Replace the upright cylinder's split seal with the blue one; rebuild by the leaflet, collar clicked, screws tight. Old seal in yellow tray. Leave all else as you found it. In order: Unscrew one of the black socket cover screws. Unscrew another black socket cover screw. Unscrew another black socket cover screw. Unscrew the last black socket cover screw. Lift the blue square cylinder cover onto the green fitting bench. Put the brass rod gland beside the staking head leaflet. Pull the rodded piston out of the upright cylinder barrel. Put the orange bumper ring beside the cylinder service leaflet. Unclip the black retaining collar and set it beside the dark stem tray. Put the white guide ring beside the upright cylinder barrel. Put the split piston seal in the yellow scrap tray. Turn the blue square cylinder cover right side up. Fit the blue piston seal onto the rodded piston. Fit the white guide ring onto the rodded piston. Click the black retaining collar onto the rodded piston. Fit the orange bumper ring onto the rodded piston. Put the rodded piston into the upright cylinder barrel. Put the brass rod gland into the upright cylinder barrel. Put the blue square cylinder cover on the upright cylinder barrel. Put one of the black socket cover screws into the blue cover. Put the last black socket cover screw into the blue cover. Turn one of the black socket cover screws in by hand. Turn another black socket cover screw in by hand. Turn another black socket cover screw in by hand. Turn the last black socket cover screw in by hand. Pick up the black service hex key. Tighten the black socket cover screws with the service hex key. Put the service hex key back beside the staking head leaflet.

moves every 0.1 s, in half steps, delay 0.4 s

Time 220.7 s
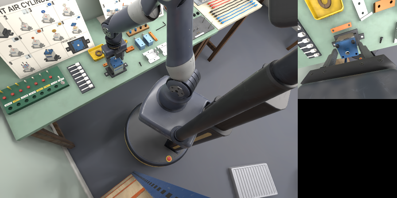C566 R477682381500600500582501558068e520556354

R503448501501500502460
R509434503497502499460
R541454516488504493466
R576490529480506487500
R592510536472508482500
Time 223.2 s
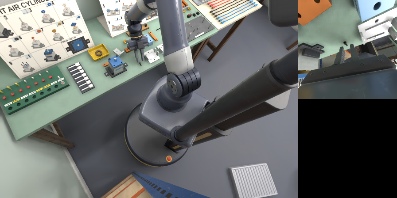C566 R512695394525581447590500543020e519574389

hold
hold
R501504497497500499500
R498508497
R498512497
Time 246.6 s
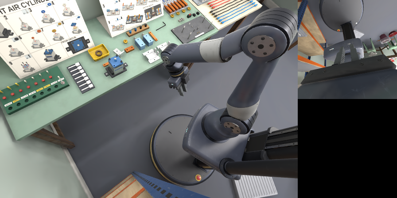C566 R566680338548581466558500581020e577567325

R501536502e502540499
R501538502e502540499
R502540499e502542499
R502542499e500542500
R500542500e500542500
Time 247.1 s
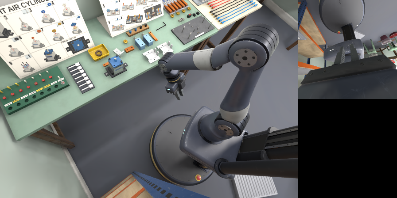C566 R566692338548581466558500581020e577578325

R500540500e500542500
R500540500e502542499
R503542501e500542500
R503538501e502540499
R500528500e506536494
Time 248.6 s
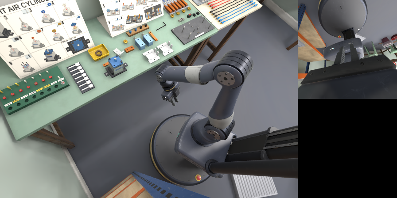C566 R566713338547581466558500581020e578599324

hold
hold
hold
hold
hold
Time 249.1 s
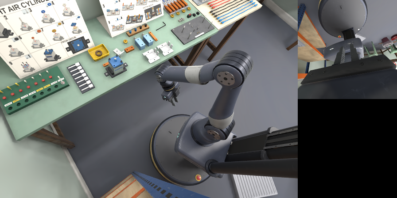C566 R566713338547581466558500581020e578599324

hold
hold
hold
hold
hold
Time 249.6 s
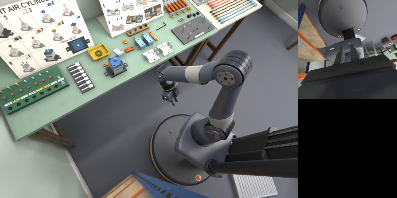C566 R566713338547581466558500581020e578599324

hold
hold
hold
hold
hold
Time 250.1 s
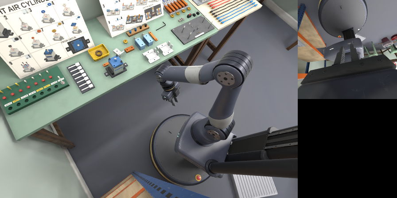C566 R566713338547581466558500581020e578599324

hold
hold
hold
hold
hold
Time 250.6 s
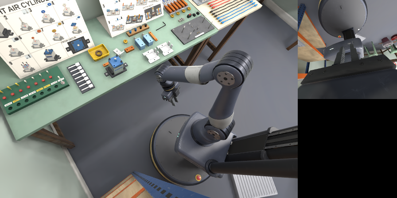C566 R566713338547581466558500581020e578599324

hold
hold
hold
hold
hold
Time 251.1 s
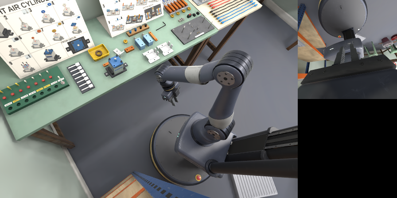C566 R566713338547581466558500581020e578599324

hold
hold
hold
hold
hold
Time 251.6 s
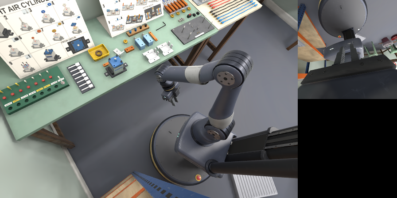C566 R566713338547581466558500581020e578599324

hold
hold
hold
hold
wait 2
R500512500500500500504
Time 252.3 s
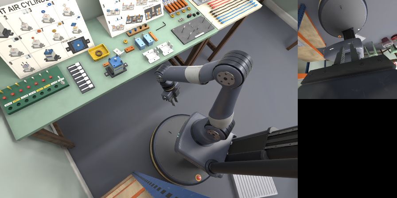C566 R566713338547581466558500581020e578599324

R501528497
R502554496
R501578494
R503592493
R505600492
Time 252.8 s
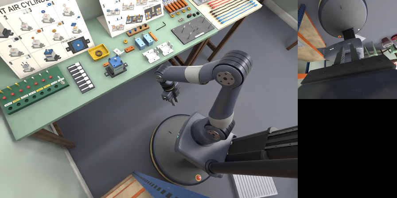C566 R566715338548581466558500581024e576601326

R508602490
R510602489
R512602490
R514600489
R521598484501498502500
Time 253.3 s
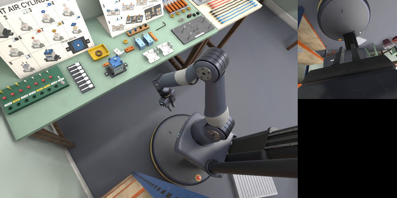C566 R566738336548581465558500581024e561614338

R530596480
R540590474501496502500
R547586470501494502500
R549586468500492500500
R545588471500492500500
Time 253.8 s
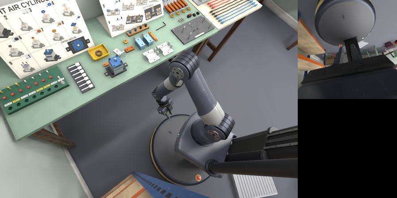C566 R571766332548581466558500582024e547637349

R535592477
R527596483
R518598488
R512600490
R509596492
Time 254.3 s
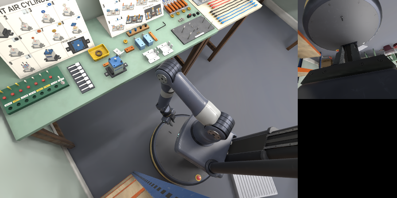C566 R583790324550581468553500585024e539663355

R506584494
R503560498
R500534500
R500516500
R500506500
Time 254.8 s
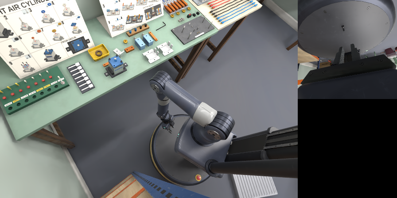C566 R587817321550581468553500585024e538691356

R500502500
hold
hold
hold
hold
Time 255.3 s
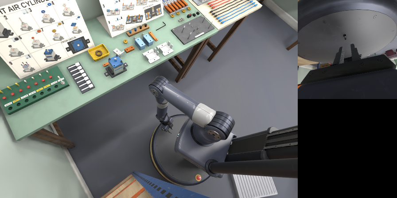C566 R587824321550581469553500585024e538696355

hold
hold
hold
hold
hold
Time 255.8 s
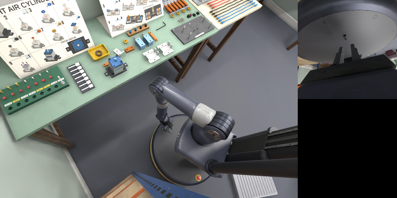C566 R587824321550581469553500585024e538696355

hold
hold
hold
hold
hold
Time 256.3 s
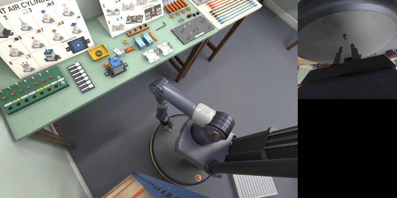C566 R587824321550581469553500585024e538696355

hold
hold
hold
hold
hold
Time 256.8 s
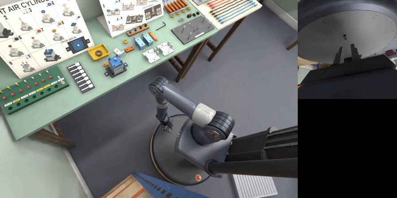C566 R587824321550581469553500585024e538696355

hold
hold
hold
hold
hold
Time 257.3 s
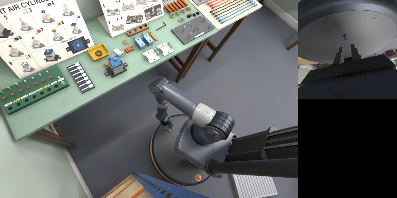C566 R587824321550581469553500585024e538696355

hold
hold
R500502500500502500496
R502514499500512500500
R502528496500522500500
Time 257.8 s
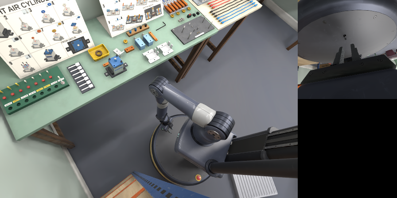C566 R587824321550581469553500585024e538696355

R503534498501516502500
R502532499499506503500
R500518500
R500506500500500500500
hold
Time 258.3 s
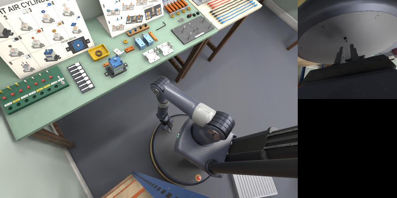C566 R588829321546581464562500579020e542701358

hold
hold
hold
hold
R500504500
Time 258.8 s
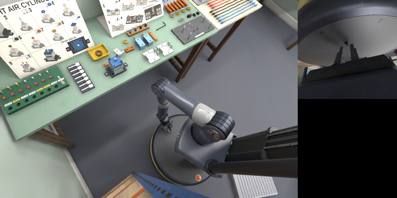C566 R588832321546581463562501578020e543703358

R503506501500502500500
R503506501
R500506500
R500506500
R500504500
R500504500
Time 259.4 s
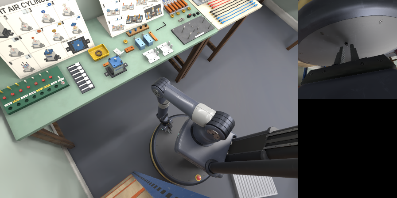C566 R588833321545581463563501578020e544704359

hold
hold
R500500500
hold
hold
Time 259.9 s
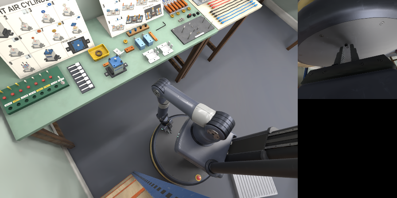C566 R588834321545581463563501578020e544705358

hold
hold
hold
hold
hold
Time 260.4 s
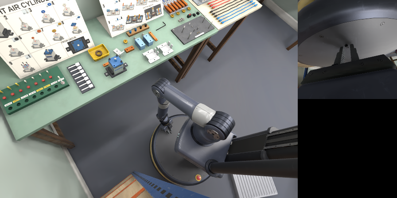C566 R588834321545581463563501578020e544705358

hold
R502500499500500500496
hold
R500500500500500500496
hold
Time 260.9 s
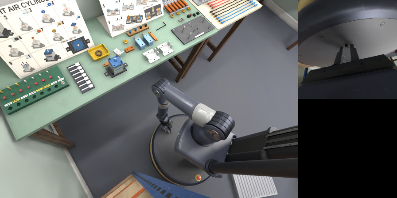C566 R588834321545581463563501578020e544705358

R500498500500500500497
hold
R500500500500500500497
hold
hold
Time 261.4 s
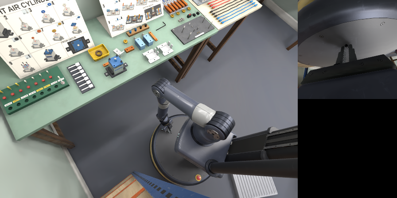C566 R588834321545581463563500578009e544705358

hold
R500496500
R500490500
R500484500
R502480499
R502480499
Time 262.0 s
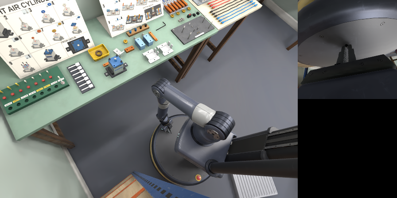C566 R588834321546581463563500578009e544705358

R500484500
R500492500
hold
hold
hold
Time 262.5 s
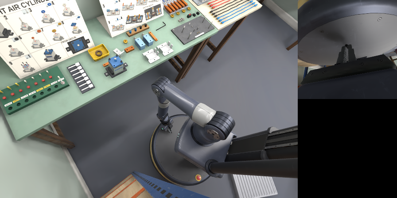C566 R588830321546581463563500578009e543701359

hold
R501488502
R501472502
R498446501
R497424502
R496408505
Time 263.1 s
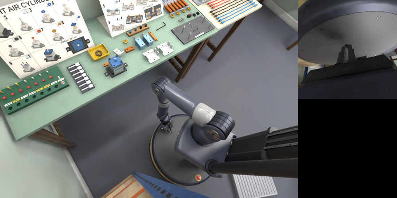C566 R588829321546581463563500578009e543700359

R496402505
R493398507
R488398510
R478402517499498498500
R468408523
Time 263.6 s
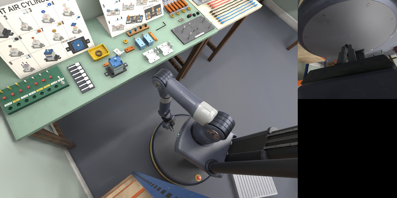C566 R587808322545581463563500578009e541679360

R458412527500496500500
R453414530
R451414532500498500500
R456412531499498498500
R466408525499498498500
